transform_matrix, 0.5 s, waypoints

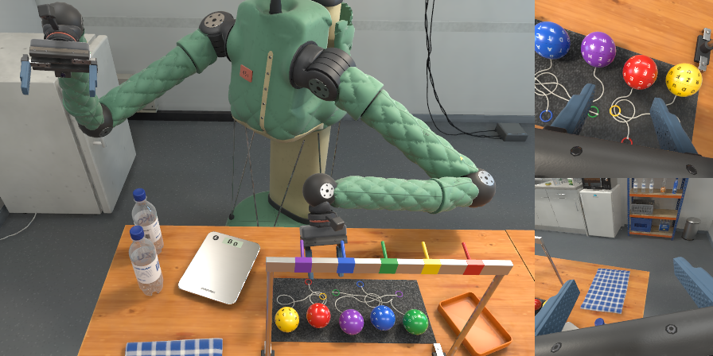R 813 58 556, 56 77 -29, 83 -53 19, 110. L 531 567 107, 44 47 -76, 72 -69 -2, 65. Camera 1118 856 962, -59 -48 -65, -64 76 1
right matrix: 0.008 0.826 0.564 0.813 0.352 -0.530 0.771 0.058 0.936 0.193 -0.295 0.556; gripper: 0.110
left matrix: 0.540 0.719 0.438 0.531 0.541 -0.695 0.473 0.567 0.644 -0.018 -0.764 0.107; gripper: 0.065

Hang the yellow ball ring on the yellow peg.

right matrix: 0.007 0.826 0.564 0.813 0.351 -0.530 0.772 0.058 0.936 0.193 -0.294 0.556
left matrix: 0.488 0.765 0.421 0.532 0.576 -0.644 0.503 0.570 0.656 -0.003 -0.755 0.081
